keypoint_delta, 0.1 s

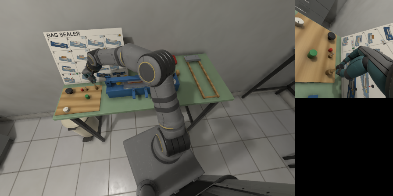R -322 512 452, 0 100 0, -92 0 39, 5, tips 13 27 104, 13 51 105, 5 37 56. Base. Head -25 57. Camera 1374, 0 84 54, 100 0 0

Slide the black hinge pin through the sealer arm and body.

R499480499499499504508499499t502516495i502485494m500500498 B500500500
